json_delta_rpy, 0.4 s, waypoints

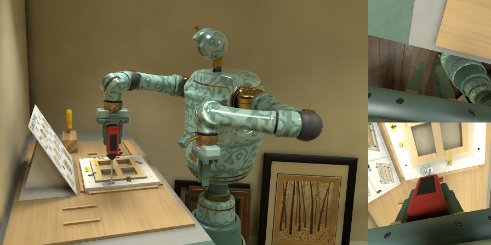R 523 14 1085, 1 -1 -100, -99 16 -1, 42. L 357 391 1045, 0 0 -100, -16 -99 0, 21. Base. Camera 925 1208 1450, -50 -84 -22, -86 50 5

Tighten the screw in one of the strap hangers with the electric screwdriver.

{"right": {"position": {"x": 0.4, "y": -0.7, "z": -9.7}, "rotation": {"roll": 0.1, "pitch": 0.3, "yaw": 0.1}, "grip": 0.29}, "left": {"position": {"x": 1.3, "y": 0.0, "z": -0.2}, "rotation": {"roll": 0.0, "pitch": 0.1, "yaw": 0.0}}, "base": {"forward": 0.1, "left": 0.1, "turn_left": 0.0}}
